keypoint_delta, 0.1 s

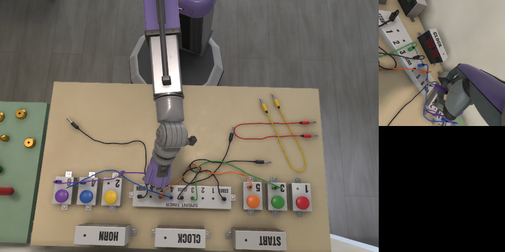R -113 936 60, -44 89 10, 6 14 -99, 0, tips 20 36 105, 19 57 103, 7 33 70, -8 28 64, -17 31 56. Base. Camera 1120, 0 97 23, 100 0 0

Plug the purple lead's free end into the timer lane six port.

R502532453450464502447463502t502524478i506477479m500500500r500500499l500500501 B500500500
